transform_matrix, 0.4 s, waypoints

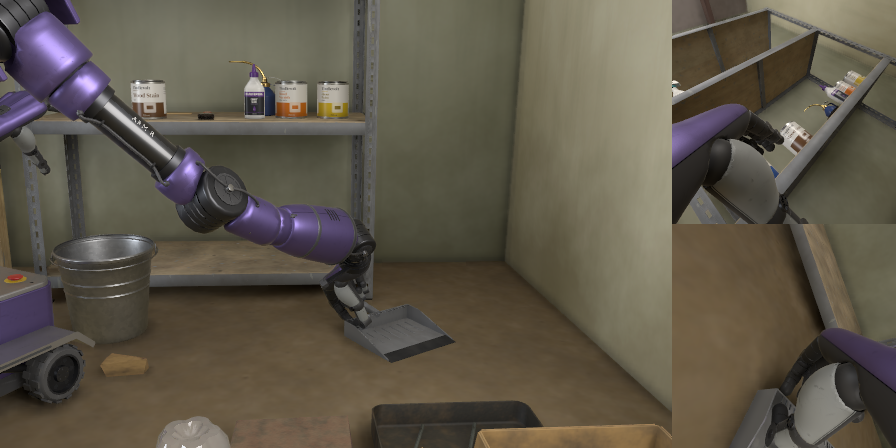R 945 -697 30, 27 -26 -93, 54 84 -8, 6, tips 29 57 195, 31 104 198, 11 76 130, -18 70 115, -37 68 104. L 635 93 561, 86 13 -50, -51 27 -82, 168, tips 26 19 216, 37 -183 218, 7 -183 219, -22 -184 213, -49 -181 180. Camera -683 -1417 774, 87 42 -24, 44 -90 1
right matrix: -0.797 0.540 0.271 0.945 0.478 0.838 -0.265 -0.697 -0.370 -0.082 -0.925 0.030; gripper: 0.006; thumb: 0.029 0.057 0.195; index: 0.031 0.104 0.198; middle: 0.011 0.076 0.130; ring: -0.018 0.070 0.115; little: -0.037 0.068 0.104
left matrix: -0.027 -0.512 0.858 0.635 -0.954 0.269 0.130 0.093 -0.297 -0.816 -0.496 0.561; gripper: 0.168; thumb: 0.026 0.019 0.216; index: 0.037 -0.183 0.218; middle: 0.007 -0.183 0.219; ring: -0.022 -0.184 0.213; little: -0.049 -0.181 0.180

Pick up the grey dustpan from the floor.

right matrix: -0.795 0.542 0.273 0.945 0.477 0.836 -0.272 -0.697 -0.376 -0.086 -0.923 0.022; gripper: 0.000; thumb: 0.029 0.063 0.195; index: 0.033 0.097 0.198; middle: 0.010 0.077 0.130; ring: -0.017 0.070 0.116; little: -0.037 0.068 0.105
left matrix: -0.027 -0.512 0.859 0.635 -0.954 0.268 0.130 0.093 -0.297 -0.816 -0.496 0.561; thumb: 0.026 0.018 0.216; index: 0.037 -0.182 0.218
